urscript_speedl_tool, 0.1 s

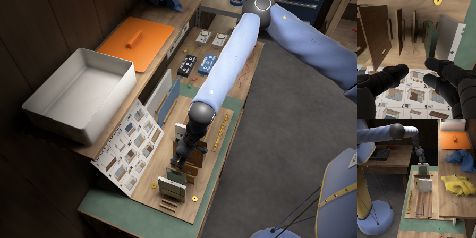R -4 1060 600, -24 96 10, -37 0 -93, 26, tips 0 -25 176, 15 23 178, -15 23 178. Base. Camera 1332, -1 79 61, 100 1 0

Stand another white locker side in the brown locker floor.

speedl(in_tool([0.036, 0.199, 0.018, 0.00, 0.00, 0.00]), a=5)
rq_move(213)
set_thumb([0.000, 0.000, 0.000])
set_index([0.000, 0.000, 0.000])
set_middle([0.000, 0.000, 0.000])
set_base([0.000, 0.000, 0.00])
